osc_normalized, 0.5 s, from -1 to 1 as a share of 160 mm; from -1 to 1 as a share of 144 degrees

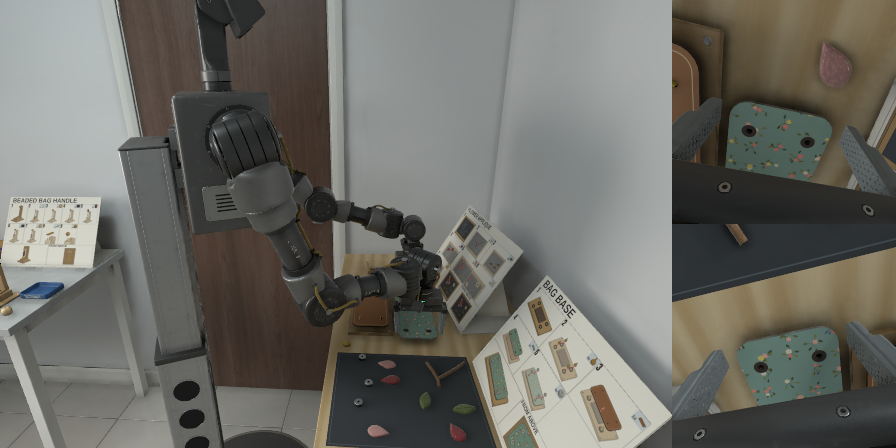R 508 -148 51, 3 6 -100, -91 41 0, 110. L 607 71 51, -3 -6 -100, 91 -41 0, 110. Base. Camera -8 -965 714, 30 89 -34, 94 -33 -2

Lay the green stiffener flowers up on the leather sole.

[0.000, -0.002, -0.004, 0.002, 0.000, 0.000, -1.00, 0.001, -0.005, 0.002, 0.000, 0.000, 0.000, -1.00, 0.000, 0.000, 0.000]
